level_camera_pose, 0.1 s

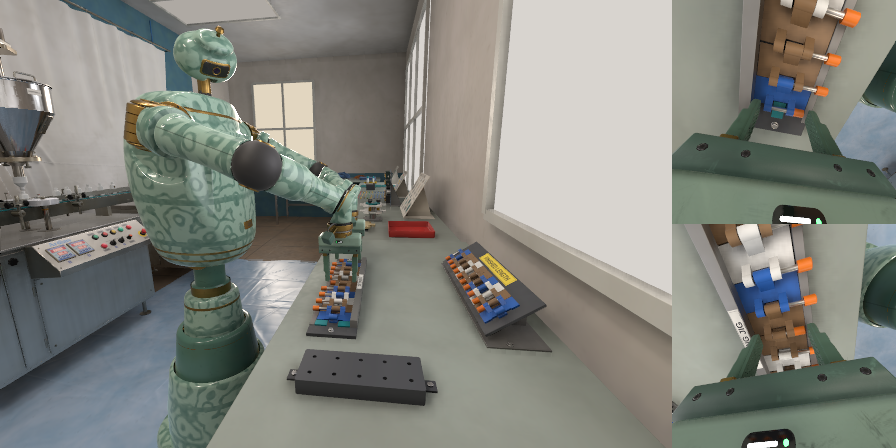R 8 326 814, 0 100 0, -99 0 14, 63. L 35 327 1003, 0 100 0, -99 0 14, 63. Base. Camera 365, 0 21 98, 100 2 0
R502582454500600500401500514063 L509582501500600500401500514063 B500500500

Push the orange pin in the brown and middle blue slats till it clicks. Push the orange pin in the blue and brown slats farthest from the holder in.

R500580449500600500401500514080 L507580497500600500401500514078
